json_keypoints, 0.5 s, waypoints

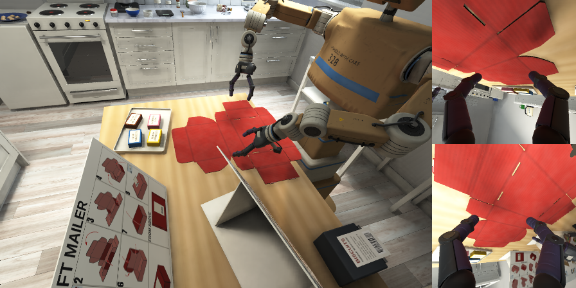R 478 -138 965, 16 36 -92, -47 85 25, 88, tips 0 -55 147, 0 50 147. L 566 116 910, 39 -55 -74, 66 73 -19, 87, tips 0 54 147, 0 -49 147. Base. Camera 859 628 1465, -25 -67 -70, -96 28 6
{"right": {"points": [458.9, -181.0, 1075.1, 503.4, -184.0, 951.3, 452.5, -92.7, 977.7], "thumb": [0.0, -54.8, 146.9], "index": [0.0, 49.6, 147.4]}, "left": {"points": [519.2, 181.7, 999.4, 600.8, 155.1, 900.0, 530.4, 77.3, 920.5], "thumb": [0.0, 54.1, 146.8], "index": [0.0, -49.4, 147.2]}, "base": [0.0, 0.0, 0.000]}

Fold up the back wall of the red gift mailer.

{"right": {"points": [509.9, -199.7, 1019.3, 582.9, -167.8, 913.5, 500.9, -95.7, 937.8], "thumb": [0.0, -54.9, 146.1], "index": [0.0, 53.7, 146.3]}, "left": {"points": [519.4, 182.1, 986.8, 603.1, 157.6, 886.8, 528.6, 75.4, 908.5], "thumb": [0.0, 55.2, 146.1], "index": [0.0, -54.6, 146.2]}}
